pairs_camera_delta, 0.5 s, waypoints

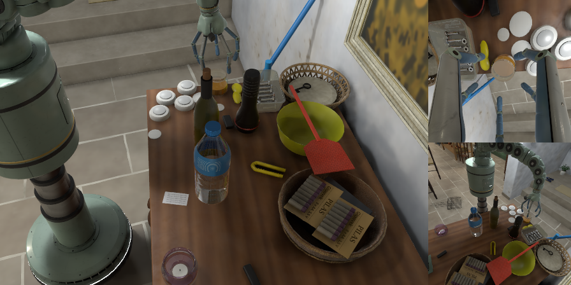R 13 -281 1332, 13 67 73, -59 -54 60, 112, tips 0 -62 191, 58 -19 192, 36 50 191, -36 50 192, -59 -19 191. Camera 902, 2 -68 -73

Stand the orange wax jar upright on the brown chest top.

position x=-1 y=+22 z=+24 rotation rx=+0.4 ry=-0.2 rz=+0.0 grip=-25 thumb thumb_x=+0 thumb_y=+15 thumb_z=-1 index index_x=-19 index_y=+6 index_z=-2 middle middle_x=-12 middle_y=-16 middle_z=-1 ring ring_x=+12 ring_y=-16 ring_z=-2 little little_x=+19 little_y=+6 little_z=-1
